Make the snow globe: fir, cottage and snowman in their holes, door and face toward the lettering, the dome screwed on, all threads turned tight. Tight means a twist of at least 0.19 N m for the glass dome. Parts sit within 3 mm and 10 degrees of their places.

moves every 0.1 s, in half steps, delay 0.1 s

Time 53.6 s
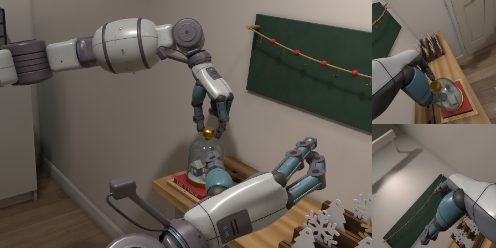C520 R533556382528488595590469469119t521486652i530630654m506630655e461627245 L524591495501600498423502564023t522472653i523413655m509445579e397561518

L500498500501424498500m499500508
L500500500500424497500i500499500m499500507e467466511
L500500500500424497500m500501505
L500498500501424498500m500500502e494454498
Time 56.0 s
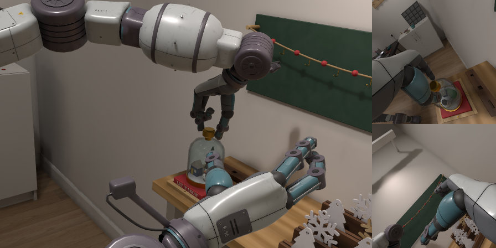C520 R533556382528488595590469469119t521486652i530630654m506630655e461627245 L523591495499600502573502431023t521473653i522412655m509446593e432526482

hold
L500502500
hold
hold
L498500499500502500500t500499500i500501500
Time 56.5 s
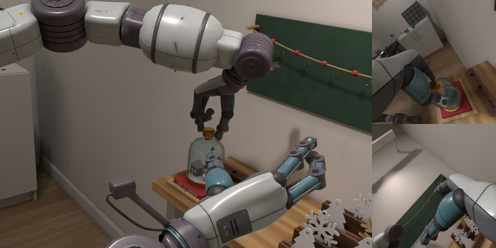C520 R533556382528488595590469469119t521486652i530630654m506630655e461627245 L523591495499600502573502431023t521473653i522412655m509446593e432527482

L497500500500504500500t500495500i500504500
L497500500t500492500i501508500
L498500499500502500500t500490500i501510500
L498502499500504500500t500498499i500502499
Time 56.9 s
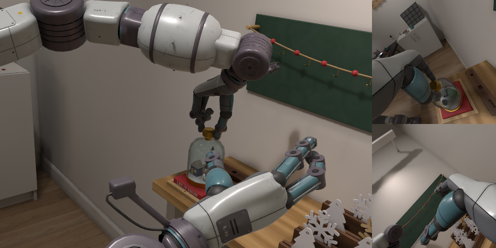C520 R533556382528488595590469469119t521486652i530630654m506630655e461627245 L523591495499600502571502430016t522469653i523417655m509446593e431526483

L499502502500510500500t501486496i502512496m500500498
L499502502499522502500t502472490i504526490m500501496
L499500502500540500500t503463486i506533486e472476521
L499498502500564500500t503465487i506533487m500500496
